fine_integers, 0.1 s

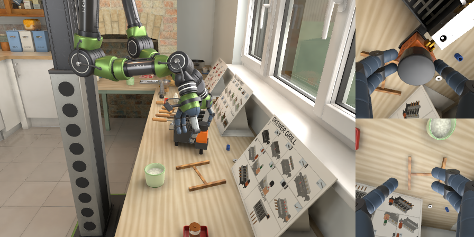R 354 -348 989, -4 8 -100, -42 90 9, 49, tips 0 -34 145, 12 33 146, -12 32 146. L 450 -64 893, -1 -1 -100, 89 45 -2, 52, tips 0 36 145, 12 -32 146, -12 -33 146. Base. Camera 286 -1107 1371, 4 92 -39, 100 -4 1
35432,-34811,98896,6778,-30426,-1329,4911,0,-3373,14489,1152,3252,14624,-1151,3245,14637,44976,-6405,89328,-16359,-26728,225,5181,0,3615,14531,1151,-3243,14566,-1152,-3308,14579,0,0,0

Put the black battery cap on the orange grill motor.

35430,-34792,98894,6777,-30426,-1330,4924,0,-3399,14493,1151,3224,14627,-1152,3274,14639,45065,-6487,89471,-6779,-30659,58,5182,0,3595,14525,1151,-3282,14568,-1151,-3380,14583,3,8,-1
